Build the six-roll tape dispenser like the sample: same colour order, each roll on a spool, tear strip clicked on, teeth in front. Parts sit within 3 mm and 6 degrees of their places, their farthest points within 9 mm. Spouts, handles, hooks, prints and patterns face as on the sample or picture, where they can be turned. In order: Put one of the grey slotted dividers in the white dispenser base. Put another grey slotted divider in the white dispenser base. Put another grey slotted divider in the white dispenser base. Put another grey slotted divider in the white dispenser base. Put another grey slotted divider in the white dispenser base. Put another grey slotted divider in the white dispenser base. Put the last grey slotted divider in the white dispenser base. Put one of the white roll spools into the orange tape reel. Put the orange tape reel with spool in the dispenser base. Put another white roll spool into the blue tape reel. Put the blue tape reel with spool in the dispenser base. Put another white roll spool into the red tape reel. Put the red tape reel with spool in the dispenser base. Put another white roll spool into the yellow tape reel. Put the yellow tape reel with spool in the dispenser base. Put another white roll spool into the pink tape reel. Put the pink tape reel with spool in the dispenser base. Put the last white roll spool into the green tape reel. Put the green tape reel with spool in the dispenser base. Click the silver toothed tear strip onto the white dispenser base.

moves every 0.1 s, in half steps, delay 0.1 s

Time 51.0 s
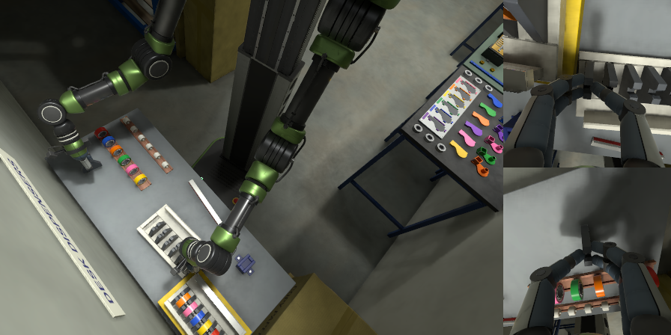C563 R392753364500600500443500582007t500488645i512513646m488512646e449679429 L492752279491599486426503567007t500513645i512489646m488489646e549670347

R602484419502490497500
R604484416503490495500
R604484416502490494500
R603484417502490494500
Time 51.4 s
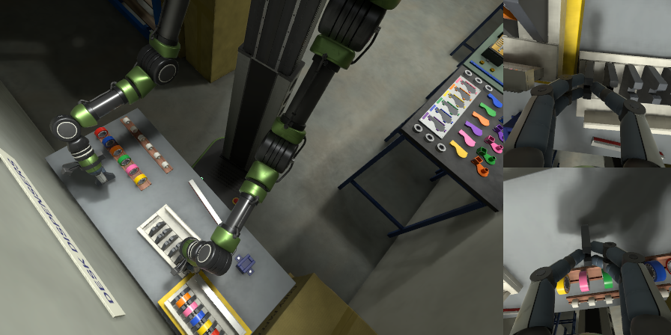C563 R408750350502600502438499578007t500488645i512512646m488512646e455680425 L492752279491599486426503567007t500513645i512489646m488489646e549670347

R603484417501490496500
R603484417502490497500
R603484417502490497500
R603484417502490497500
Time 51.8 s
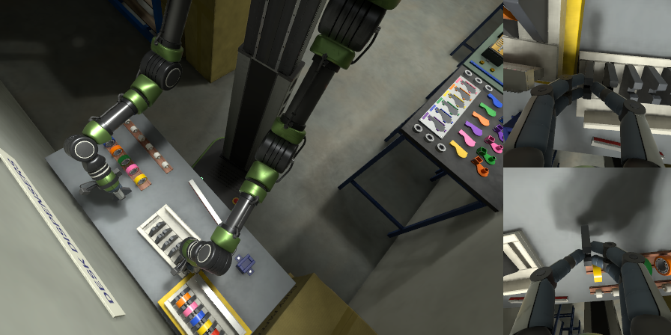C563 R426748335504600504433500574007t500488645i512512646m488512646e458678418 L492752279491599486426503567007t500513645i512489646m488489646e549670347

R603484417502490497500
R601484421502490497500
R590486430502490497500
R571492444502492497500
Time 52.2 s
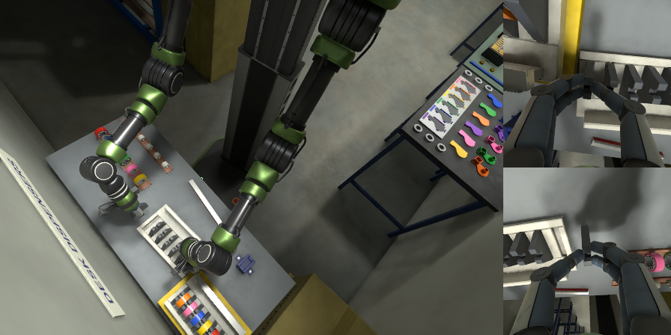C563 R444745320506600507429499570007t500488645i512512646m488512646e462674407 L492752279491599486426503567007t500513645i512489646m488489646e549670347

R544504467
R522516486
R507516500 L501498503
R501508503498500499500
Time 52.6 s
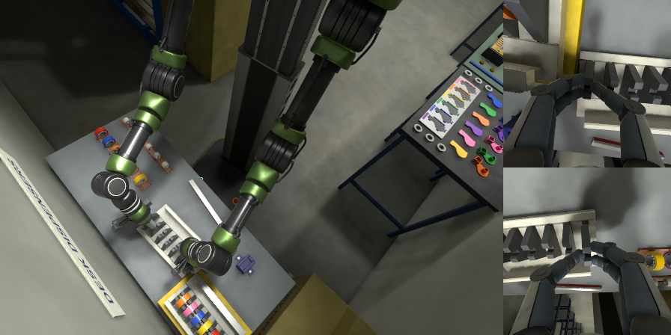C563 R453746312507599508426499568007t500488645i512512646m488512646e463669400 L492752278491599486426503567007t500513645i512489646m488489646e549670347

hold
hold
hold
hold
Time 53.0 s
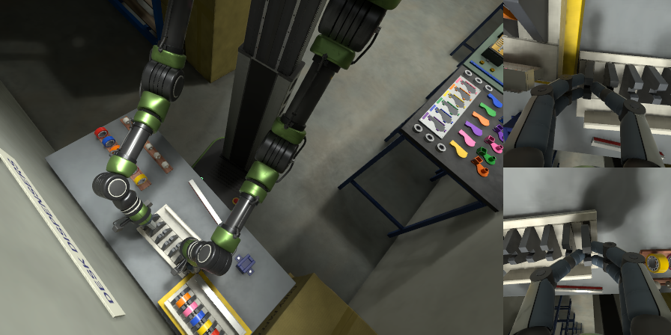C563 R453747312507599508426500568007t500488645i512512646m488512646e463669399 L492752278491599486426503567007t500513645i512489646m488489646e549670347

hold
hold
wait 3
R498502503502500501500
R498506503502500504500
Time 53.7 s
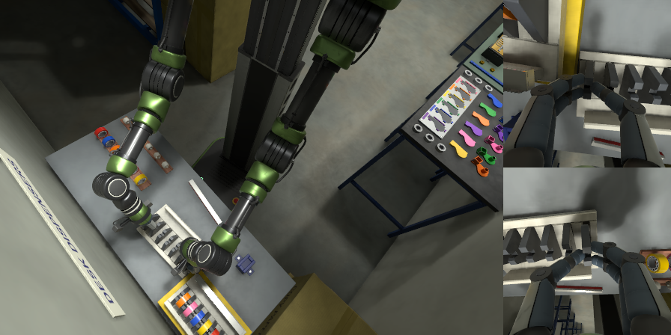C563 R453747312507599508426500568007t500488645i512512646m488512646e463669399 L492752278491599486426503567007t500513645i512489646m488489646e549670347

R498510503503500502500
R499510502
R497508498
R495504497499500502500
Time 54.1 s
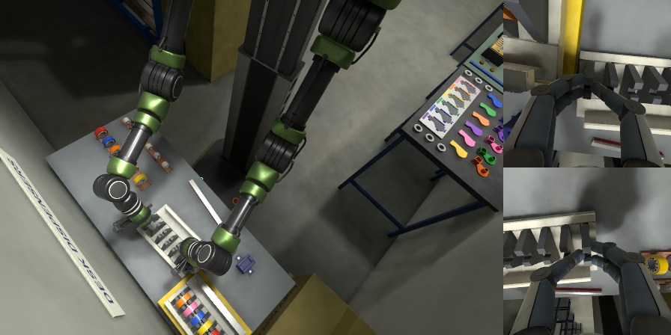C563 R453749312506599510426498567007t500488645i512512646m488512646e463668398 L492752278491599486426503567007t500513645i512489646m488489646e549670347

R499506502490500508500
R506508509483500515500
R508510513484500513500
R508508510
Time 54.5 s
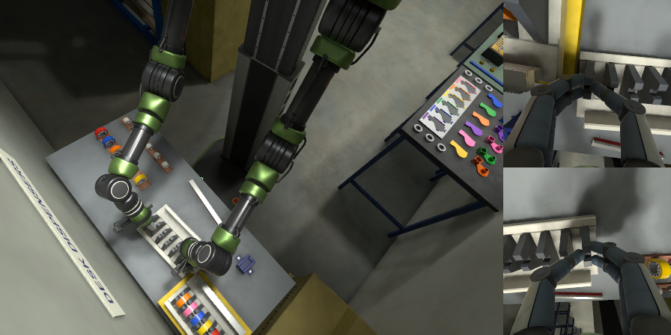C563 R452751312502600506426498568007t500488645i512512646m488512646e464670400 L492752278491599486426503567007t500513645i512489646m488489646e549670347

hold
R502504504499500502500
R501500503
hold
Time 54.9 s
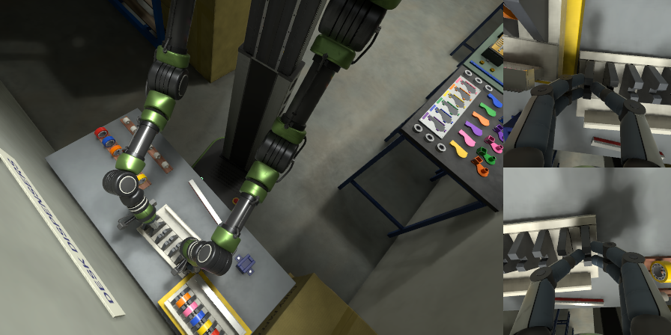C563 R453752313499600501426498568007t500488645i512512646m488512646e466672404 L492752279491599486426503567007t500513645i512489646m488489646e549670347

hold
Rt500505498i500495499m500495499 L502496504t500495499i500505498m500504499
R501494503t500502499i500498499m500498499 L501494503t500498499i500502499m500501499
R501486503t500499500i500501500m500501500 L501486503t500501500i500499500m500499500
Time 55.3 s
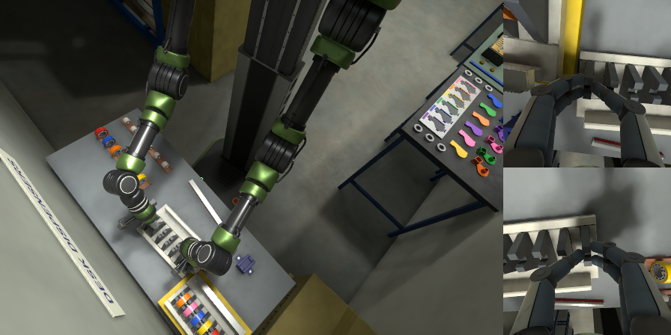C563 R453752313498600501426498568007t500488645i512512646m488512646e466673404 L492752278491599486426503567007t500513645i512489646m488489646e549670347

R501474503t500498500i500502500m500502500 L502476504t500502500i500498500m500498500
R501460503t500497500i500503500m500503500 L506468509496506502500t500503500i500497500m500497500
R501450503i500503500 L511464517492512504500
R501450503t500497500i500502500 L518468527489522509500t500501500i500497500m500497500
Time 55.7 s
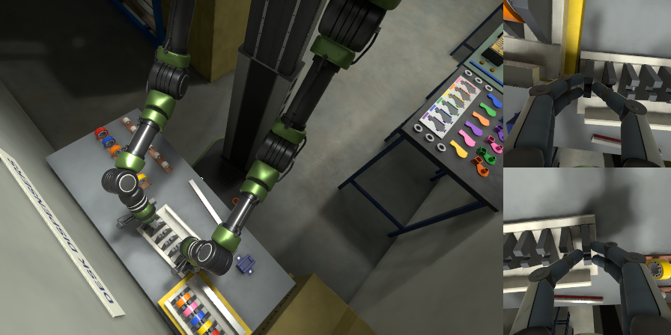C563 R453749313498600501426498568011t500486645i512514646m488514646e467673405 L492749279491599486427503568011t500516645i512487646m488487646e550671349

R501458503m500501500 L526472537485530512500t500501500i500497500
R501474503i500501500m500501500 L531476540484536516500m500498500
Rt500499500m500501500 L531476540484536516500
L526480534487530516500
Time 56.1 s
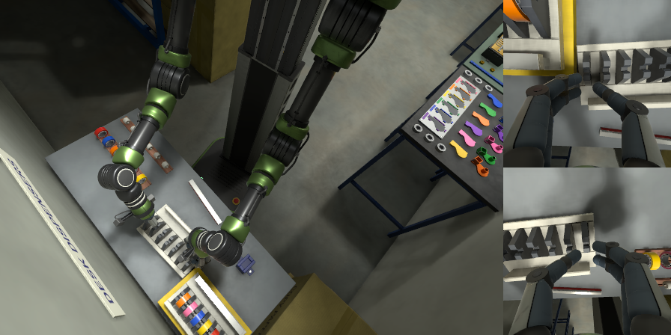C563 R453741313498600501426498568016t500483645i512516646m488516646e467674406 L496744284482596480438505578016t500517645i512484646m488484646e556678358

Rm500501500 L520484528491524511500
L512490518494514506500
L503494509498506503500
hold
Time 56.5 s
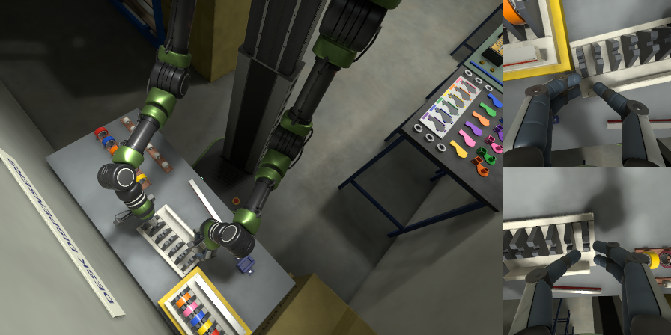C563 R453741313498600501426498568017t500482645i512517646m488517646e467674406 L499741288471593477451506587017t500517645i512483646m488484646e561681364

hold
hold
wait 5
R501492503 L499494502
R501480503e498480496 L499482502e498482496
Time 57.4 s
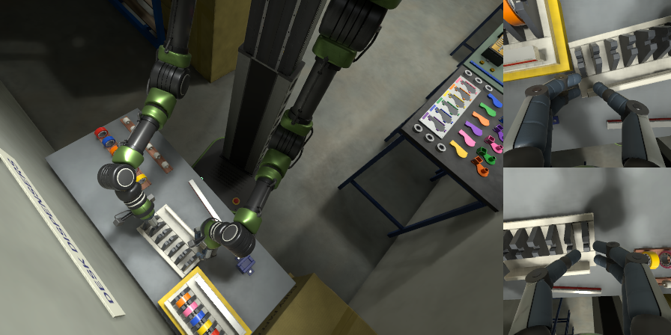C563 R453741313498600501426498568017t500482645i512517646m488517646e467674406 L499741289470593478451505587017t500517645i512483646m488484646e561681364

R501468503e499466494 L501468503e498468496
R501464503e497458493 L501464503e498460496
R501476503e499470494 L501474503e498472496
R501488503 L501488503
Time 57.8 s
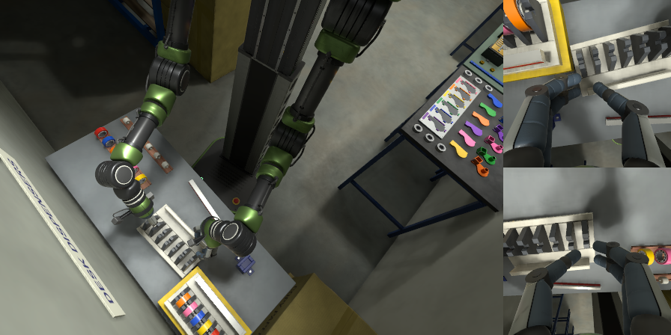C563 R453736313498600501426498568017t500482645i512517646m488517646e467670406 L499736289470593478451505587017t500517645i512483646m488484646e561677364

hold
hold
B500500498
B500500491
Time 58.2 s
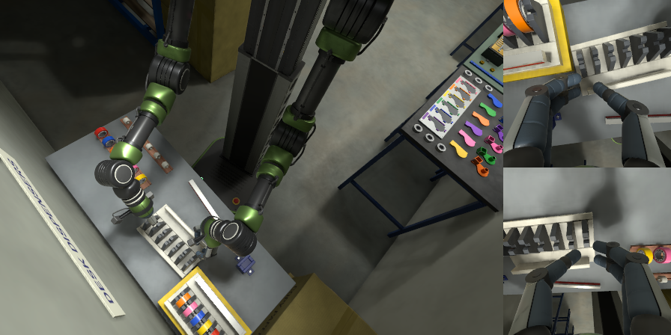C563 R453736313499600501426498568017t500482645i512517646m488517646e467669406 L499736289470593478451505587017t500517645i512483646m488484646e561676364

B501499479
B502499465
B502498453
B502498442
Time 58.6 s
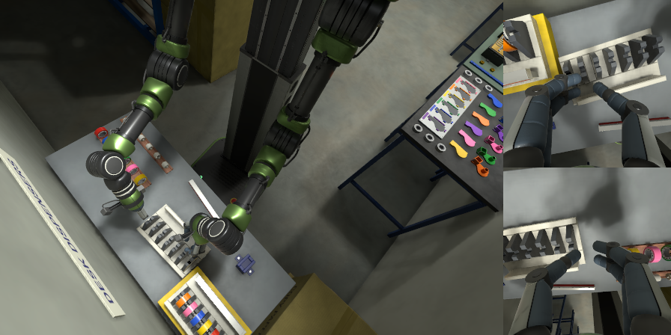C563 R443735320498600502432498573017t500482645i512517646m488517646e465669410 L487736292469593480458505591017t500517645i512483646m488484646e556676363

B502498434
B503498429
B503497426
B503497425
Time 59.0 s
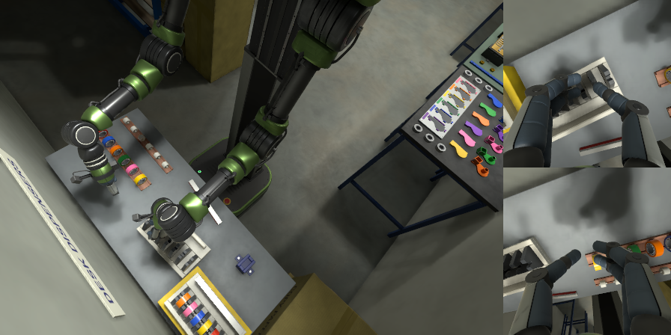C563 R419736341499600502448498585017t500482645i512517646m488517646e459669425 L457736305465593487477505597017t500517645i512483646m488484646e539676361

B503497427
B503498431
B502498438
B502498448
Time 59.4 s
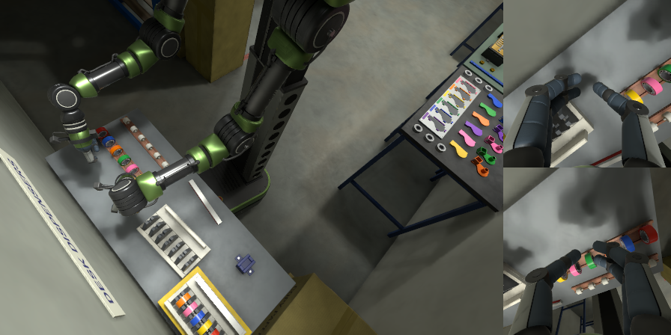C563 R398736369499600502467498594017t500482645i512517646m488517646e455669443 L427736326463593494498505600017t500517645i512483646m488484646e520676362

B502498460
B501499472
B500500485
hold
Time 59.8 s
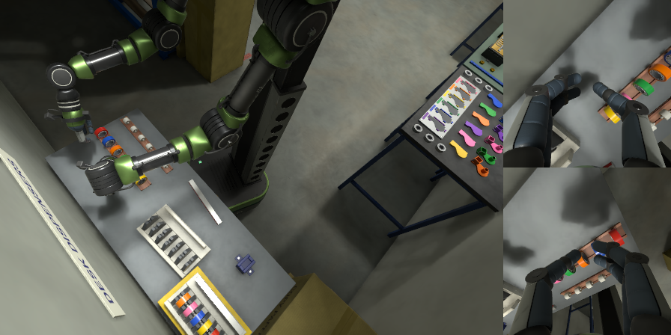C563 R390736385500600502478498598017t500482645i512517646m488517646e455669453 L415736339463593498509506599017t500517645i512483646m488484646e509676365

hold
hold
hold
hold
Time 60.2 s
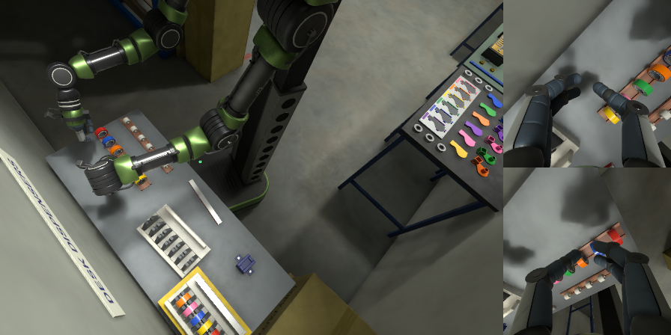C563 R391735385499600502478498598017t500482645i512517646m488517646e455669454 L415736338463593499509505599017t500517645i512483646m488484646e509676365

R502500504t500498500i500501500m500501500 L501498506t500502500i500499500m500498500
R507502512500504500500t500495500i500505500m500505500 L502498516498506503500t500510500i500490500m500490500
R512508522500512500500 L503500528496512507500t500519500i500482500m500482500
R522520543500522500500 L502500552494522513500m500483500
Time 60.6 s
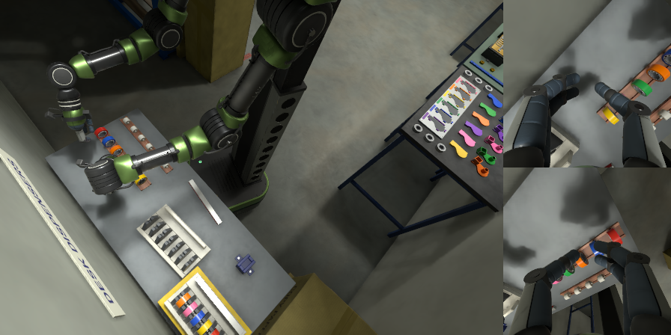C563 R391736386500600502479498598023t500479645i512519646m488519646e456669454 L415736340462593499511506599027t500523645i512479647m488479646e509676366

R528530562498532499500 L501502570492530516500i500489500m500489500
R536536577497538501500 L499504584491536521500t500504500
R538538583497542501500 L499508588490538522500
R540540584499544502500 L501510589492538523500
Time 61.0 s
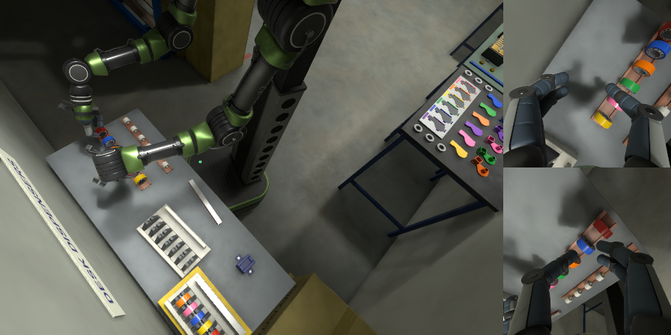C563 R396741396500600501498499600027t500477645i512522647m488522646e464675462 L414736352453588502528513595054t500536645i512465647m488465646e513678370

R538542583500544500500 L500512587493538524500
R539542582500544500500 L498516585496538524500
R539542582500544500500 L498522585496540524500
R538540580499542502500 L498526583499540523500
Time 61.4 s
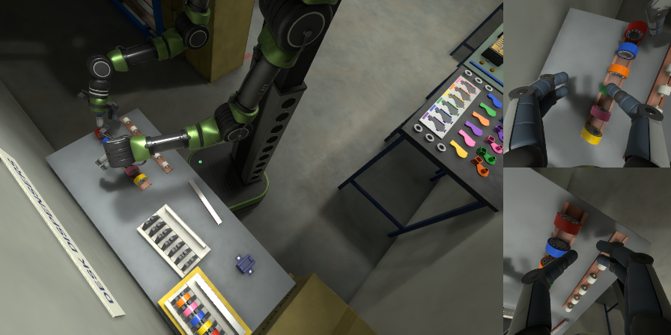C563 R402749410500600500525499597027t500477645i512522647m488522646e477680473 L413739367442581510546522586054t500536645i512465647m488465646e518680375

R536538577499540502500 L502534580501540524500
R528528559499532502500 L500542572501538524500
R521520540500522500500 L502552562502536523500
R512510522502512501500 L501550542502530518500
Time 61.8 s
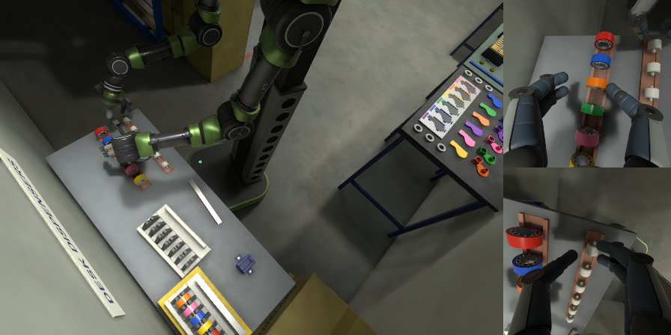C563 R408755422500600499546501589027t500477645i512522647m488522646e489683481 L413745381435572525562530573055t500536645i512465647m488465646e520681377

L500540522503522514500
L501524510502512508500
R502500501500500500500
hold
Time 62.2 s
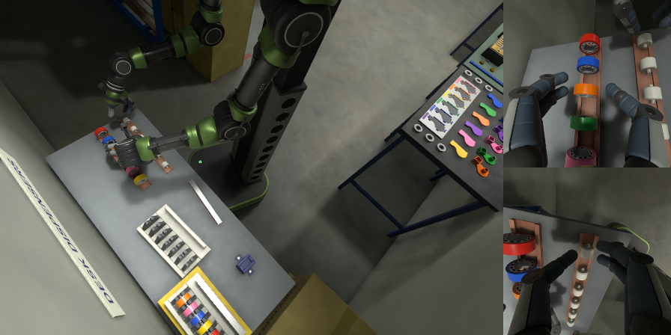C563 R409756424500600500549500587027t500477645i512522647m488522646e491683482 L413752385433566534568534565055t500536645i512465647m488465646e517680377

R503498502
L503498499
hold
hold
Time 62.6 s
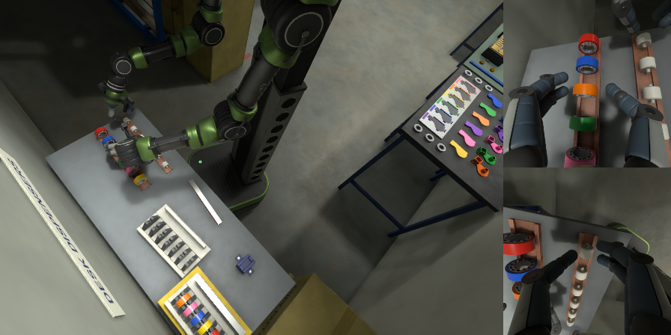C563 R409756424500600500549500587027t500477645i512522647m488522646e491683482 L413752385433566534568534565055t500536645i512465647m488465646e517680377

hold
hold
R500506500 L498508499500502500500
R499514502 L496518495
R499522502 L493530493500502500500
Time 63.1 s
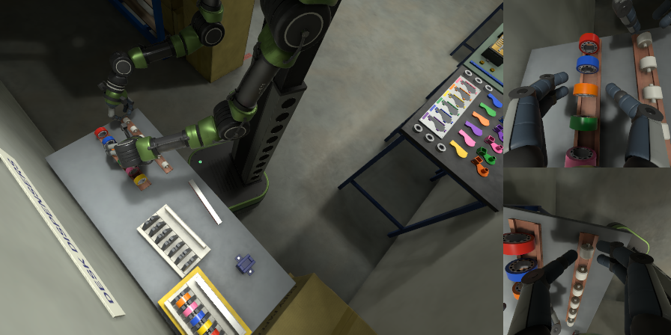C563 R409756424500600500549500587027t500477645i512522647m488522646e491683482 L413752385434566534568534565055t500537645i512465647m488465646e516680377

R499526502500498500500 L492536490500502500500
R500524500 L491534492
R500520500 L494528491
R502512501 L496516495
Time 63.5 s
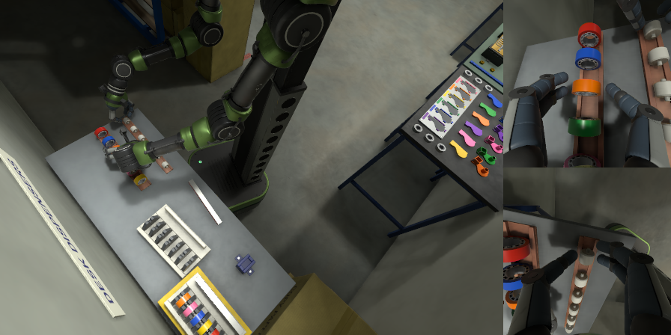C563 R408760425500600500549500587027t500477645i512522647m488522646e490683481 L411758384434566535569534564055t500537645i512465647m488465646e511678375

hold
L502500501
hold
hold
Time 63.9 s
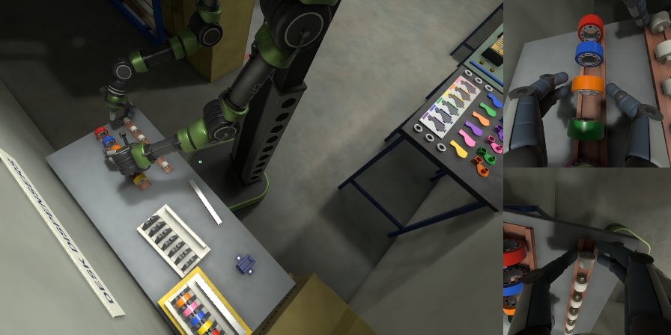C563 R408762425500600500548500588027t500477645i512522647m488522646e489683481 L410760383434566535569534564055t500536645i512465647m488465646e509677374

R501500498t500504500i500496500m500496500 L502500501t500496500i500504500m500504500
Ri500495500 Lt500495500i500505500m500505500
Rt500504500m500496500 Li500505500
R502500501t500504500i500495500m500495500 L502500501t500495500i500505500m500505500
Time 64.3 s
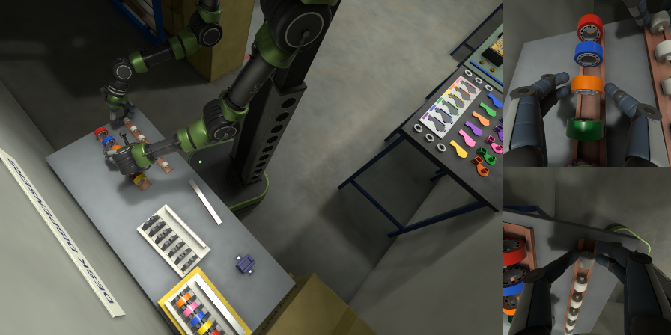C563 R408762424500600500548500588022t500480645i512519647m488519646e489683481 L410760383434566535569534564049t500534645i512467647m488467646e509677374

Rt500504500i500495500 Lt500496500i500505500m500505500
Rt500501499i500499499m500499499 L502498501t500495500i500505500m500505500
Rt500504498i500498499m500496498 L503488499t500499500i500501500m500501500
R502498501t500507497i500497498m500494497 L503478499t500495499i500503499m500503499
